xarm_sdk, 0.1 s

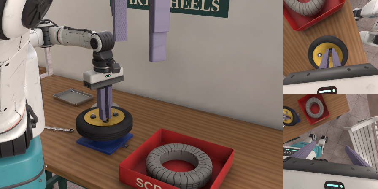R 280 -277 492, 0 0 -100, 0 -100 0, 128. L 388 196 121, 0 0 -100, -97 -25 0, 12. Base. Camera 53 -747 620, 41 82 -39, 90 -44 1
right.set_servo_cartesian([279.8, -276.6, 492.1, -180.0, 0.0, -0.1])
right.set_gripper_position(850)
left.set_servo_cartesian([388.1, 196.2, 120.7, -179.8, -0.1, -75.3])
left.set_gripper_position(79)
base.move(0.0, 0.0, 0.0)

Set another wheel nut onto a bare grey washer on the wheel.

right.set_servo_cartesian([279.9, -276.8, 492.2, -180.0, 0.0, -0.1])
left.set_servo_cartesian([387.6, 195.4, 119.7, -179.8, -0.1, -101.8])
left.set_gripper_position(1)
base.move(0.1, 0.1, 0.0)
